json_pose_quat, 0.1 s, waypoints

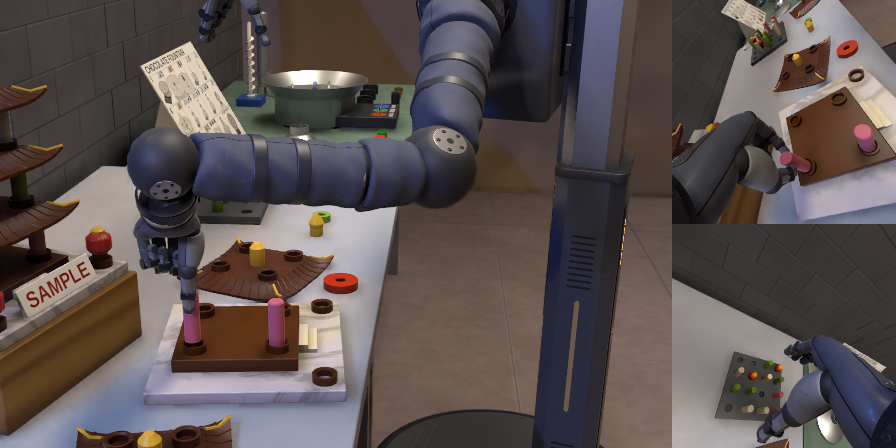R 500 96 337, 0 0 -100, 100 0 0, 96, tips 15 -12 123, 21 106 124, 4 106 125, -13 107 122, -28 104 102. L 288 630 106, -2 -1 -100, -55 84 0, 6, tips 15 -32 124, 15 -62 125, 7 -44 65, -10 -42 57, -22 -41 52. Base. Camera -232 1452 540, 35 -87 -34, -93 -37 0
{"right": {"position": [0.500, 0.096, 0.337], "rotation": [0.000, -0.707, -0.707, 0.000], "gripper": 0.096, "thumb": [0.015, -0.012, 0.123], "index": [0.021, 0.106, 0.124], "middle": [0.004, 0.106, 0.125], "ring": [-0.013, 0.107, 0.122], "little": [-0.028, 0.104, 0.102]}, "left": {"position": [0.288, 0.630, 0.106], "rotation": [0.008, 0.287, -0.958, 0.001], "gripper": 0.006, "thumb": [0.015, -0.032, 0.124], "index": [0.015, -0.062, 0.125], "middle": [0.007, -0.044, 0.065], "ring": [-0.010, -0.042, 0.057], "little": [-0.022, -0.041, 0.052]}, "base": [0.000, 0.000, 0.000]}

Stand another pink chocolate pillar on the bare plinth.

{"right": {"position": [0.500, 0.096, 0.336]}, "left": {"position": [0.287, 0.629, 0.094], "rotation": [0.007, 0.287, -0.958, 0.001], "gripper": 0.000, "thumb": [0.015, -0.040, 0.123], "index": [0.016, -0.054, 0.123], "ring": [-0.011, -0.042, 0.057], "little": [-0.021, -0.041, 0.052]}}
